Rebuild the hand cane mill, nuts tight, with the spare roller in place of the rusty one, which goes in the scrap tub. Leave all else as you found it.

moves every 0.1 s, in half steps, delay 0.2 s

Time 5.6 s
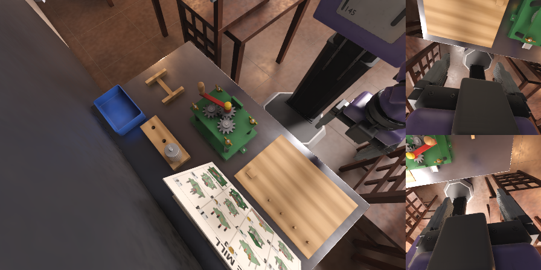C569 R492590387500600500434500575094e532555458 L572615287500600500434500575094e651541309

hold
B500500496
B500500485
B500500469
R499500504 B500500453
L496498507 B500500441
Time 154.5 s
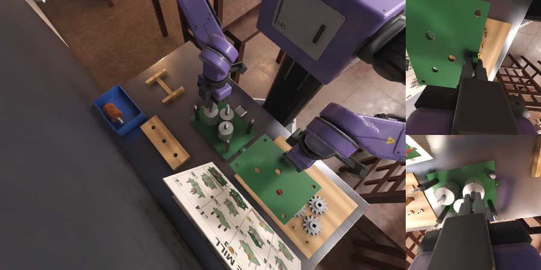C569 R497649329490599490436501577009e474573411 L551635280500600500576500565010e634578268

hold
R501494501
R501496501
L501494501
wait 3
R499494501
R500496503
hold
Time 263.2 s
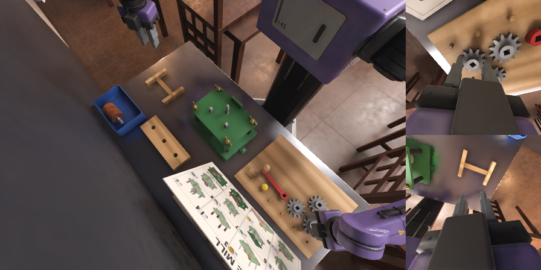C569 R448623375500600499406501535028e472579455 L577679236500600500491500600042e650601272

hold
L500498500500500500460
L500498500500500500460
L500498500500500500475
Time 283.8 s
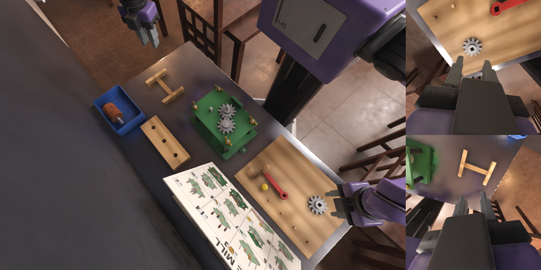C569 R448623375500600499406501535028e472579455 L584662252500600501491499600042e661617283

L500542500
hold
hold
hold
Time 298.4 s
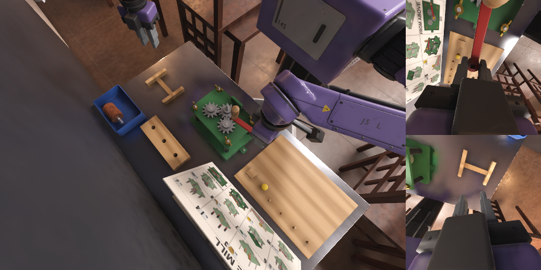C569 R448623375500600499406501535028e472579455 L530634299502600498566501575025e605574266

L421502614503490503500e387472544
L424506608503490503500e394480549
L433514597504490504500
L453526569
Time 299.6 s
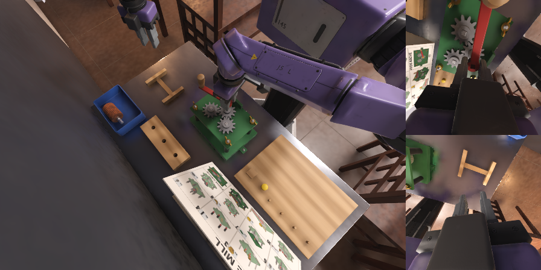C569 R448623375500600499406501535028e472579455 L510640327500600500559500581025e576569278

L501508499
L501510499
L500512500
L500512500
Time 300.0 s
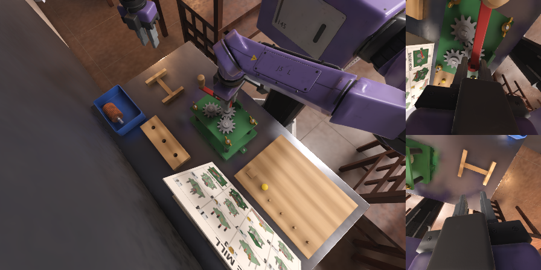C569 R448623375500600499406501535028e472579455 L510641327500600500559500581025e576570278

L500512500
L501512499
L501512499
L500512500500500500500
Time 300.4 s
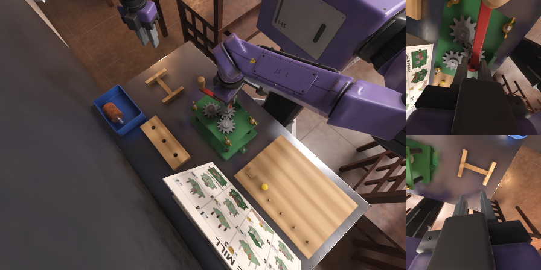C569 R448623375500600499406501535028e472579455 L510643327500600500559500581025e576571277

L500512500
L500512500e496512499
L501512501e496512499
L501512501e496510499
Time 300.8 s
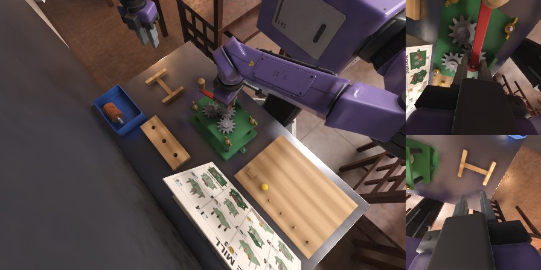C569 R448623375500600499406501535028e472579455 L510646327500600500559500581025e575572277

L500510500e496508499
L500512500500500500500
L500510500
L500508500
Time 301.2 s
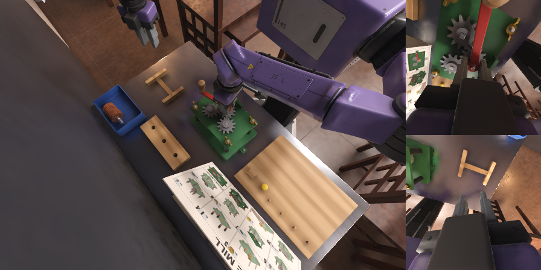C569 R448623375500600499406501535028e472579455 L510648327500600500559500581025e574573277

hold
hold
L500502500500500500517
hold
hold
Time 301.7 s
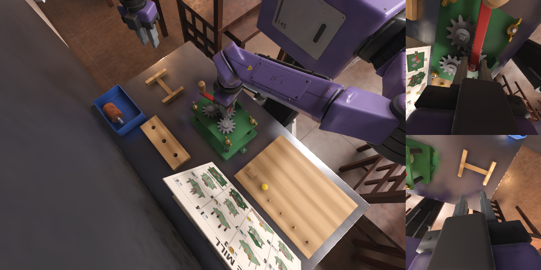C569 R448623375500600499406501535028e472579455 L510648327500600500559500581025e574574277

hold
L501496501
L501482501
L501464499
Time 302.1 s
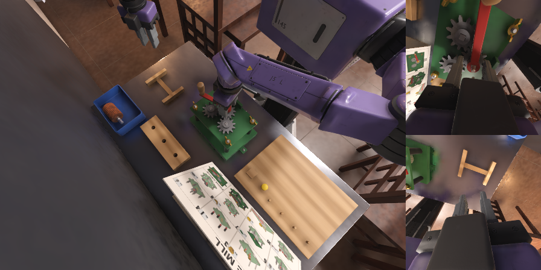C569 R448623375500600499406501535028e472579455 L510649327500600500559500581042e574574277

L507440487
L514424472500498500500e540470492
L530438445500490500500e560480478
L543466418500480500500e578494465
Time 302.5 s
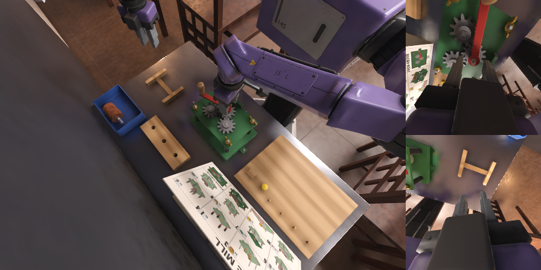C569 R448623375501600499406501535028e472579455 L511640325500600500559500581042e578569277

L556490397500474500500e591508458
L560500385500472497500e599516458
L563500382500472497500e604520463
L565502380499474499500e602524470
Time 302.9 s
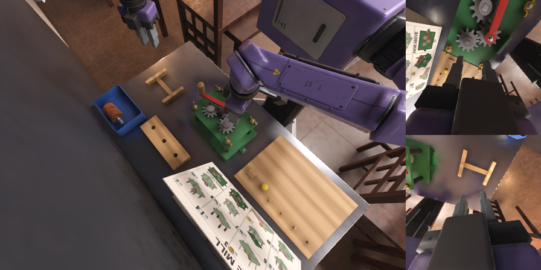C569 R448623375500600499406501535028e472579455 L519636310499600500548500588042e592570270

L563500382499472499500e602528475
L563504382499472499500
L563514382499466499500
L560526385500462500500
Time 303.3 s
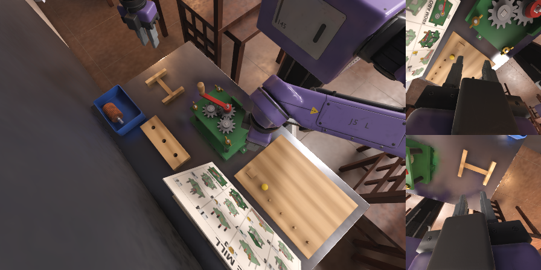C569 R448623375500600499406501535028e472579455 L530636289500600500533500594042e610574265

L556552397499462499500
L547580414499466499500
L533606439499472499500e528552492
L520622461500474500500
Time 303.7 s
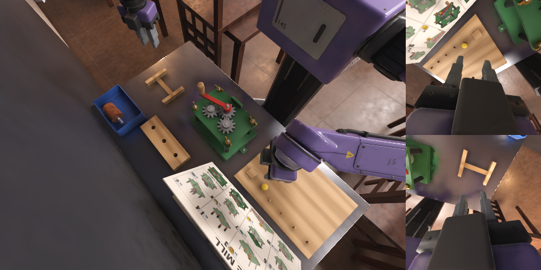C569 R449622375500600499406501535028e472579455 L539643271500600500512500599042e622581264

L510626482500476500500
L506620492500476500500
L501598499499482499500
L501572501499486501500
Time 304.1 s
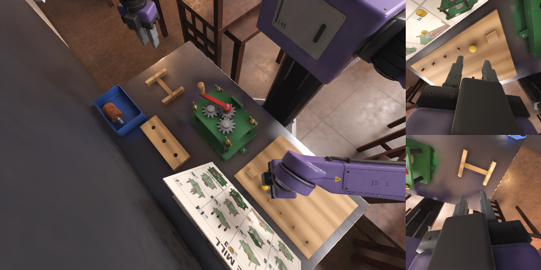C569 R448623375500600499406501535028e472579455 L542664266500600501498499600042e623588263

L500542500
hold
hold
hold
